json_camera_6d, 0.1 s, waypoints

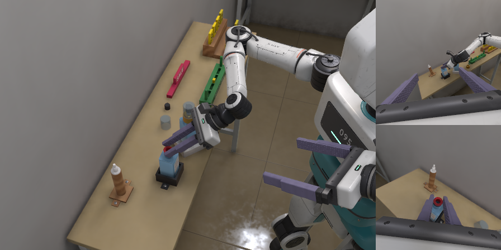R -60 72 1201, -78 49 39, -19 -78 60, 29. L 212 76 838, -72 -16 68, 66 -49 58, 128. Camera 1088, -1 -67 -75
{"right": {"position": [-0.060, 0.072, 1.201], "rotation": [-0.594, -0.394, -0.701, -0.191, -0.777, 0.599], "gripper": 0.029}, "left": {"position": [0.212, 0.076, 0.838], "rotation": [-0.236, -0.858, -0.456, 0.656, -0.487, 0.577], "gripper": 0.128}}

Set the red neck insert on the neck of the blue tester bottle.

{"right": {"position": [-0.059, 0.069, 1.198], "rotation": [-0.598, -0.399, -0.695, -0.192, -0.771, 0.608], "gripper": 0.037}, "left": {"position": [0.212, 0.075, 0.838], "rotation": [-0.240, -0.857, -0.457, 0.649, -0.491, 0.581], "gripper": 0.128}}
